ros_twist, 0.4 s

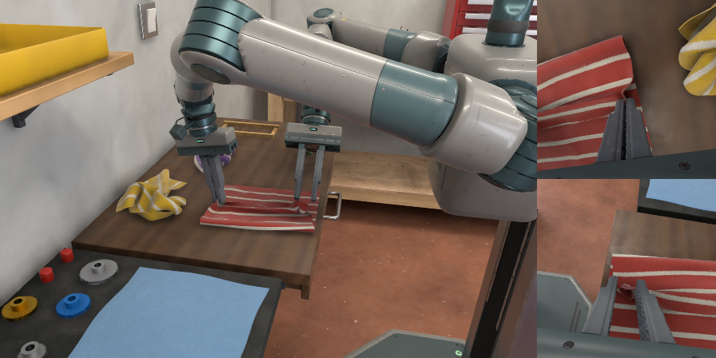R 390 -7 860, 1 70 -72, 100 -1 1, 26. L 592 -1 833, -17 1 -99, 98 -9 -17, 2. Base. Camera 297 859 1333, 18 -88 -45, -98 -20 1

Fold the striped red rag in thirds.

right_twist: {linear: {x: -0.001, y: 0.009, z: 0.023}, angular: {x: -0.48, y: 0.00, z: 0.00}}
right_gripper: {position: 0.026}
left_twist: {linear: {x: 0.000, y: 0.000, z: 0.000}, angular: {x: 0.00, y: 0.00, z: 0.00}}
left_gripper: {position: 0.000}
cmd_vel: {linear: {x: 0.000, y: 0.000}, angular: {z: 0.000}}
